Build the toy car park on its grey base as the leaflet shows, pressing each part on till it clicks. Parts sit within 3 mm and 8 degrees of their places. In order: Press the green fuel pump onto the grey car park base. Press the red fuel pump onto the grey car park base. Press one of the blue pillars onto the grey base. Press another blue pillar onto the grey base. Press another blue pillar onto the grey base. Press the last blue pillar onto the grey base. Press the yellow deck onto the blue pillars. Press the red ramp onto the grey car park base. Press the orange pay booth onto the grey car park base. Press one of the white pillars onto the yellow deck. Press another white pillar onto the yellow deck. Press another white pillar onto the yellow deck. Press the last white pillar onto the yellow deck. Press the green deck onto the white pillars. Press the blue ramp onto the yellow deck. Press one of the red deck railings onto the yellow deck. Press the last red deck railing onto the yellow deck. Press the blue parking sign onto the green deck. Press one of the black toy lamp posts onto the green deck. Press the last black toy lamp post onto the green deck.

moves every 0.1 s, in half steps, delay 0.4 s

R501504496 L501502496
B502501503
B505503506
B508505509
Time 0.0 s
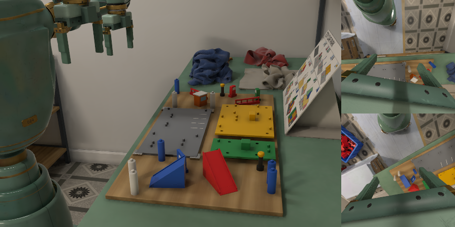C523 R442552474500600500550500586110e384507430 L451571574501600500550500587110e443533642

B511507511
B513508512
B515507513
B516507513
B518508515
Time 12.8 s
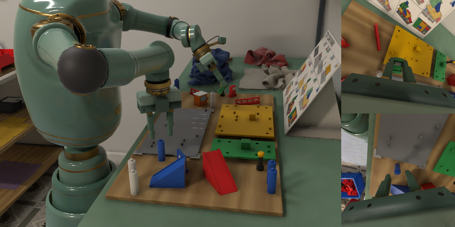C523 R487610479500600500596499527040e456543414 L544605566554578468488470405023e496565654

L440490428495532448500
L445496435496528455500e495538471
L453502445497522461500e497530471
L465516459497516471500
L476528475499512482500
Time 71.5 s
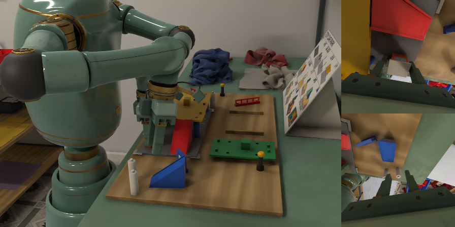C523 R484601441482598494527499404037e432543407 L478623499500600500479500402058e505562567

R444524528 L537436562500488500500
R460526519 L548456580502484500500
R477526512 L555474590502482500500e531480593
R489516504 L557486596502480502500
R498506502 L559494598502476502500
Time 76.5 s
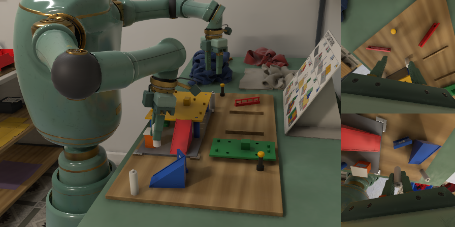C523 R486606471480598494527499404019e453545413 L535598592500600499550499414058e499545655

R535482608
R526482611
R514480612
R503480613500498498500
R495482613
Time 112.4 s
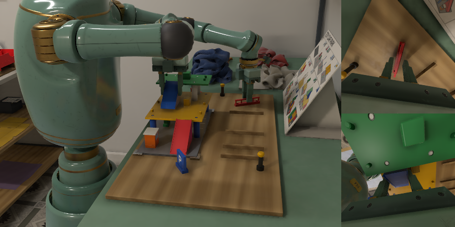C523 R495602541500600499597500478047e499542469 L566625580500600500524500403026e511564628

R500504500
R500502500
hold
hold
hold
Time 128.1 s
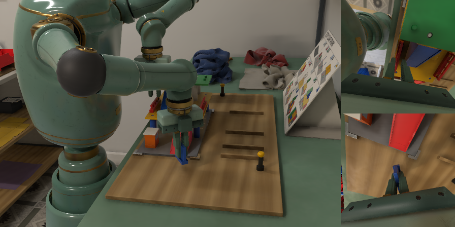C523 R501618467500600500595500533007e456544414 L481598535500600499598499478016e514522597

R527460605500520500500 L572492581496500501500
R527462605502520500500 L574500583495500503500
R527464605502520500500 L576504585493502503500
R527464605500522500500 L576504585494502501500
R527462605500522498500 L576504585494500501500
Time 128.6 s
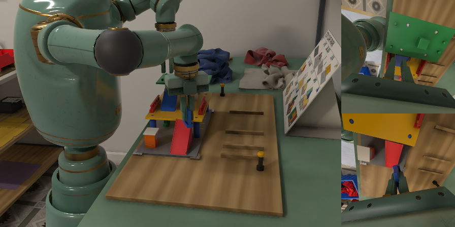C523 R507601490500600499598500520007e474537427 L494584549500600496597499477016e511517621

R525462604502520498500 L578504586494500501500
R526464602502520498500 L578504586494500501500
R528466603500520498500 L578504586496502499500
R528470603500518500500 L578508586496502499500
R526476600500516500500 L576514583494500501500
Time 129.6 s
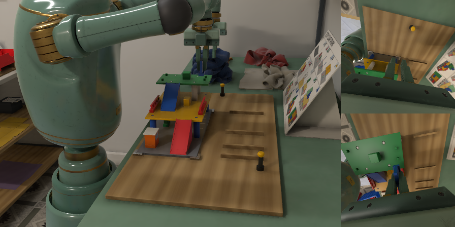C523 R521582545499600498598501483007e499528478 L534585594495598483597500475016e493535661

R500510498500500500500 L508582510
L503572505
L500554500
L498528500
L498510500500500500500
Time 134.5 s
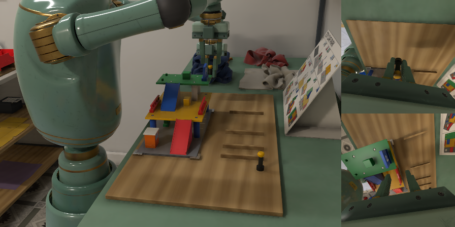C523 R529577540500600500595500470040e497525474 L531604597494598482591498458019e490544664

R530540392500520500500 L411450441500536502500
R532542392498522500500 L413460441500534502500
R532542394498520500500 L426482452500526502500
R532542392500520500500 L442506463500520502500
R530542392500520500500 L464526477498512502500
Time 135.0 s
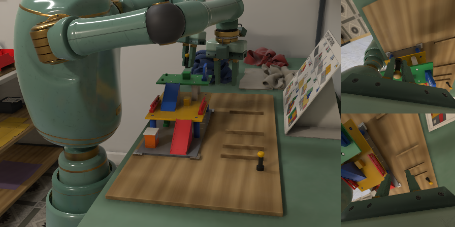C523 R537587511500600500589500454040e493531454 L508588581488598486571499429019e495536659

R530544396498518500500 L482536488
R528546404498516500500 L493528497
R526544413498512498500
R518542434500508498500
R512538459500506498500
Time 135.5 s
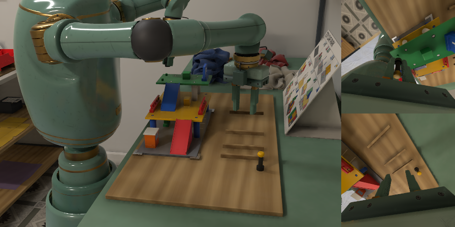C523 R546598481500600500578500438040e487537441 L491585570484598489554499416019e503532648

R505524483
hold
hold
R500500502 L498502500
hold
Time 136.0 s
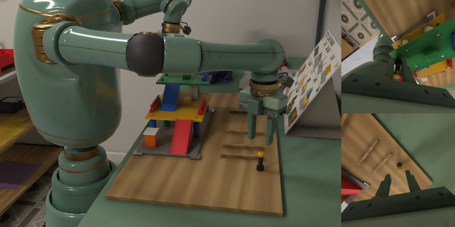C523 R552609461500600500571500430040e485543438 L491588569484598489554499416019e504534648

hold
R501500504
hold
hold
hold
R498524498 L498506502
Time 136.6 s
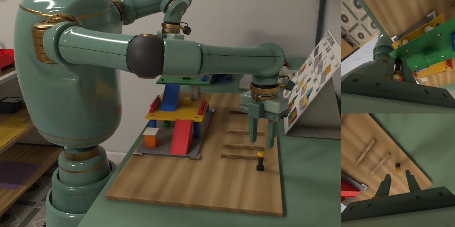C523 R552610461500600499571499430040e485544438 L491588569484598489554499416019e504534648

R498548498500500502500 L498512502
R498566500 L498518502
R500572502 L500520500502500500500
R498562502 L498520500
R498544500 L498518500500500500500
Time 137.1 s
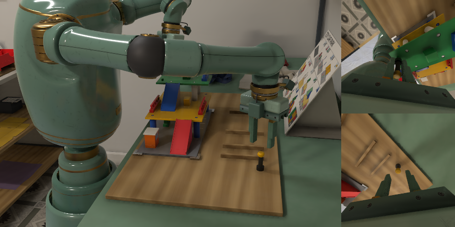C523 R553612461500600499571499430040e485545439 L490589569484598489554499416019e504535648

R500522500 L498514500
R500508500
L498508500
L498504500
hold
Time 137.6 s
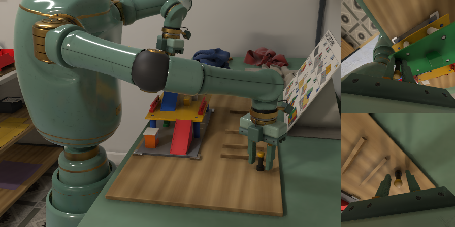C523 R552627461499600499571500430040e486553441 L490593570484598489554500416019e504537648

hold
hold
hold
hold
R498502498
hold
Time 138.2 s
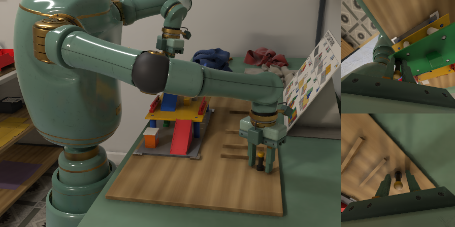C523 R553628461499600499571500430040e486554441 L490593570484598489554500416019e504537648

hold
hold
L500502500
hold
hold
hold
R500500500500500500460 L498502500500500500513
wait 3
R498494502 L500494500
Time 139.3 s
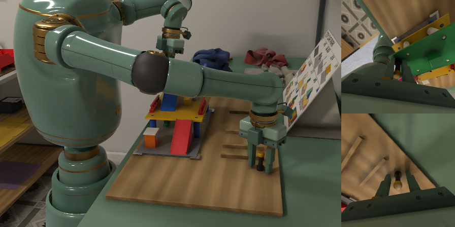C523 R552628461499600499571500430040e486554441 L490593570484598489554500416020e504537648

R495472503 L500474500
R490452512 L502452502
R475440534500502500500 L507434505
R461438556500504500500 L520430514500500498500
R448444574500504500500 L540440528503500496500
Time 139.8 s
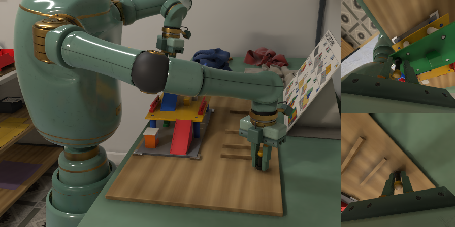C523 R552627461499600499571500430019e486553441 L490592570484598489554500416032e504537648

R437452588502506502500 L557458541505500495500
R434460593502506502500 L571478554506500491500
R433462597500506502500 L579496568506500489500
R433464597500508502500 L581514580508500487500
R433464597502508502500 L574526585511500486500
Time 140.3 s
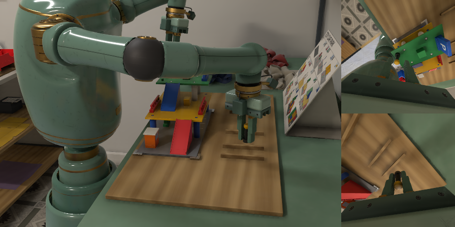C523 R543611474501600499569499428019e483545436 L497575574486598490554499416032e500527651

R433466597502508502500 L562532581509500485500
R433466597500508502500 L546534570508500489500
R433464597500506500500 L526536548505500493500
R431464595502506500500 L513532527
R434466593502508502500 L504518511
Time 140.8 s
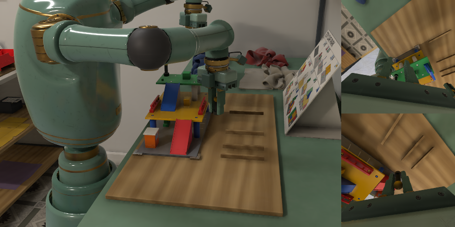C523 R526601499500600499564500423019e485540439 L517576593496600496554499416032e492530661

R433466595502508502500
R433466597500506500500
R433468595500506500500
R433470595500506500500
R437480588502506502500
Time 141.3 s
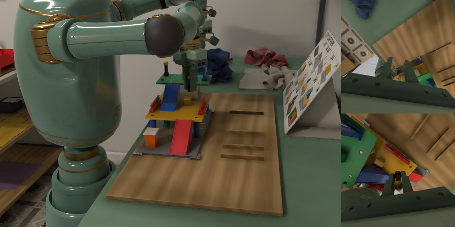C523 R510592522500600499559500420019e493536452 L522582602500600499553499415032e487536666

R447496576502504502500
R461514556e507520558
R478528530502502500500e504528533
R492530511e502526511
R498518502
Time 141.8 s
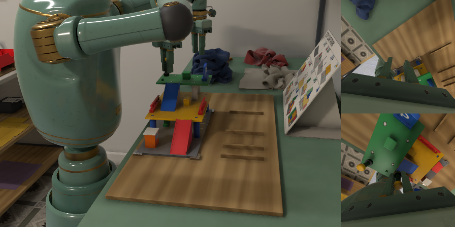C523 R491584549499600499554499416019e499533476 L522582602500600499553499415032e487536666

R498508500
hold
hold
R500506500498500500500
R500514502
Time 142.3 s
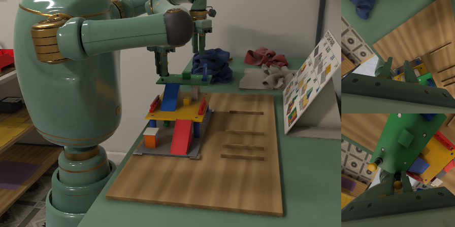C523 R487589555499600500553500415019e500538484 L522582602500600499553499415032e487535666

R498518502
R498520500
R498520498
R498524500
R500516500
hold
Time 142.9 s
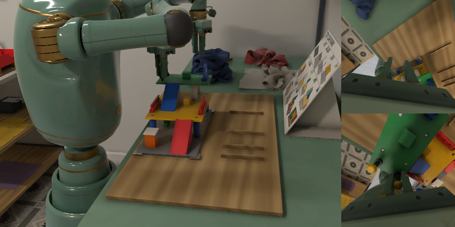C523 R487591555499600499553499415019e500539485 L522582602500600499553499415032e487535666

R498508500500500500500
R498504500
R498502500
hold
hold
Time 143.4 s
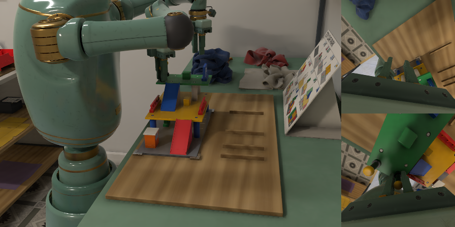C523 R487593555500600499553499415019e500540485 L522582602500600499553499415032e487535666

R498502500500500500540 L498502500500500498540
R498502500500500500540 L498502500500500498540
R498502500502500500540 L498502500500500500530
R500502500502500500521
hold
hold
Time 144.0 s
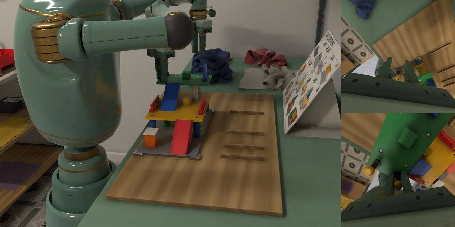C523 R487593555500600498553498415030e500540485 L522582602500600499553499415050e487536666

hold
hold
R498490500
R498470498
R502446490
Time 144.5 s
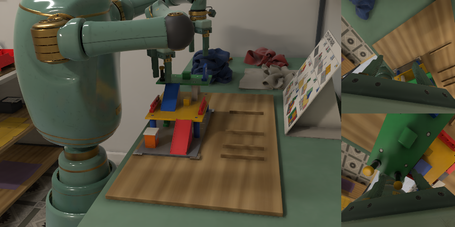C523 R487593555500600499553499415079e500540485 L522582602500600499553499415080e487536666

R505428474
R510418455
R516420436
R519428422
R518436412
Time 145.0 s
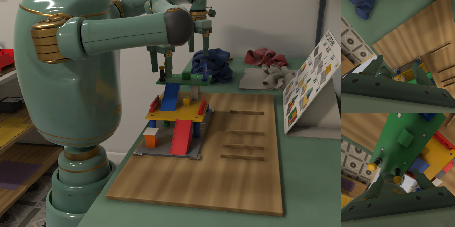C523 R487589555500600499553499415079e500536484 L522583602500600499553499415080e487536666

R518448414e470472419
R518460424
R515478442 L500500500
R509498461
R504508478
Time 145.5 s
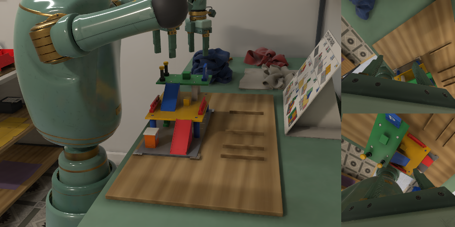C523 R492566537500600500553500415079e495522466 L522583602500600499553499415080e487536666

hold
hold
hold
hold
hold
